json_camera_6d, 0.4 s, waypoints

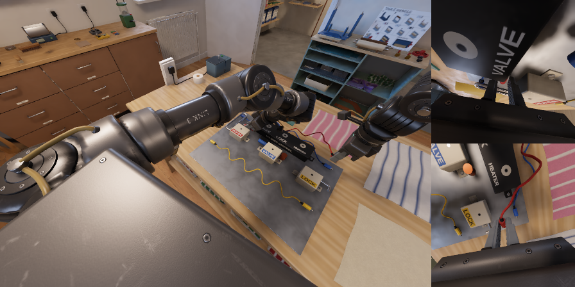R 426 47 522, -2 53 84, 75 -55 37, 12. L 163 -91 744, -42 16 89, -65 63 -42, 22. Base. Camera 560, 0 -60 -80
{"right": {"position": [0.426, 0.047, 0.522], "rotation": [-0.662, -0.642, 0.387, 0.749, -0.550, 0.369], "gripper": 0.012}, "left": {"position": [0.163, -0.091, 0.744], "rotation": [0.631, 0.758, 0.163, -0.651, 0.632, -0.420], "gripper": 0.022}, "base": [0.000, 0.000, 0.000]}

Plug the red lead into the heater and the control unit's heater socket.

{"right": {"position": [0.425, 0.047, 0.522], "rotation": [-0.662, -0.642, 0.387, 0.749, -0.550, 0.369], "gripper": 0.000}, "left": {"position": [0.163, -0.092, 0.743], "rotation": [0.633, 0.758, 0.158, -0.651, 0.632, -0.420], "gripper": 0.000}, "base": [0.000, 0.000, 0.000]}
